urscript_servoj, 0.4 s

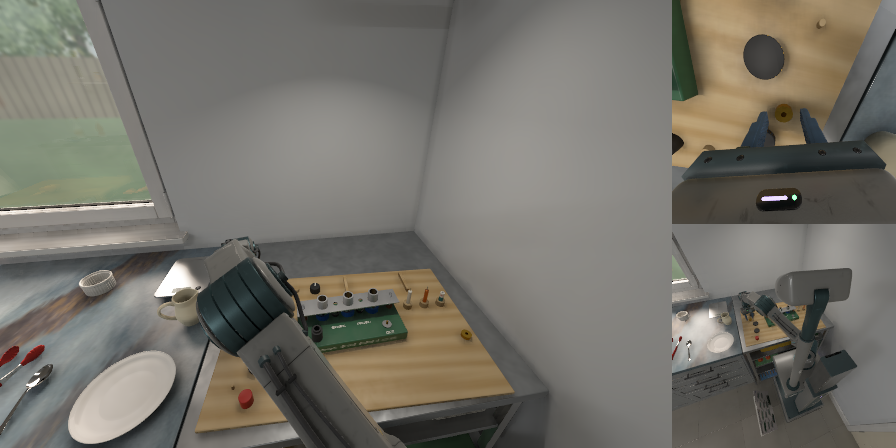R joints -51 46 -34 79 26 63 -2, 578 306 942, 0 0 -100, -27 96 0, 46. Torso joints 499. Base. Camera 13 137 1538, 87 -13 -48, -14 -99 0
servoj([-0.8862, 0.8006, -0.5893, 1.3739, 0.4614, 1.1042, -0.0401])
rq_move(149)
set_torso([0.499])
set_base([0.000, 0.000, 0.0000])

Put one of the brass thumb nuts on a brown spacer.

servoj([-0.8800, 0.8117, -0.5745, 1.3982, 0.4700, 1.0565, -0.0585])
rq_move(212)
set_base([0.000, 0.000, 0.0002])
